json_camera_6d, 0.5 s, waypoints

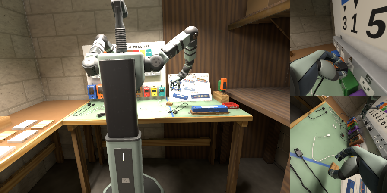R 257 -60 1254, 5 97 25, -89 -7 45, 38, tips 13 14 104, 20 65 105, 5 65 105, -8 34 55. L -363 -218 1506, 0 49 87, 100 1 -1, 20, tips 11 -21 105, 19 -54 106, 5 -54 105, -8 -36 47. Base. Camera 447, -5 -97 -25
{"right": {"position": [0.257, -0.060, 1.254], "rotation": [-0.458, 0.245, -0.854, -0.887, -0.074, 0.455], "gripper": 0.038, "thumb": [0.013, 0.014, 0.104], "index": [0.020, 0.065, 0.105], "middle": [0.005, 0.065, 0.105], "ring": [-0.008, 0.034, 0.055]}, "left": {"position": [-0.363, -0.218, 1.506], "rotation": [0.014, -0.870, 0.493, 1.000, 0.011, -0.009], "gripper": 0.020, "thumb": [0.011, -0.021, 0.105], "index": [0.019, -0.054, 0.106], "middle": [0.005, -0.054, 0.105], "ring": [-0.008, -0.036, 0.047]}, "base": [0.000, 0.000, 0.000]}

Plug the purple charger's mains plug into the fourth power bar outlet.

{"right": {"position": [0.257, -0.060, 1.255], "rotation": [-0.459, 0.245, -0.854, -0.887, -0.074, 0.455], "gripper": 0.039, "thumb": [0.013, 0.015, 0.104], "index": [0.019, 0.064, 0.105], "middle": [0.005, 0.065, 0.105], "ring": [-0.008, 0.034, 0.055]}, "left": {"position": [-0.362, -0.219, 1.511], "rotation": [0.015, -0.870, 0.493, 1.000, 0.011, -0.011], "gripper": 0.005, "thumb": [0.013, -0.037, 0.101], "index": [0.019, -0.046, 0.103], "middle": [0.005, -0.047, 0.102], "ring": [-0.008, -0.036, 0.047]}, "base": [0.000, 0.000, 0.000]}
